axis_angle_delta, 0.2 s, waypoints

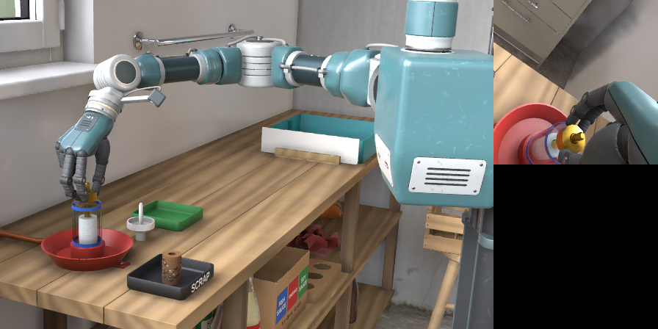R 603 -123 127, 1 -1 -100, 42 91 -1, 26, tips 16 27 124, 24 67 125, 6 68 124, -10 41 58, -21 39 53. Base. Camera 306 1106 502, 1 -97 -25, -100 -2 4

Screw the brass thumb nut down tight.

position: 0.1 0.0 0.2; rotation: 0.02 -0.01 -1.00 20.0; gripper: 1.1; thumb: 0.2 2.4 -0.8; index: -0.1 -1.0 -0.3; middle: 0.0 -0.9 -0.3; ring: 0.0 0.0 -0.1; little: 0.0 0.1 -0.1
base: 0.0 0.0 0.0
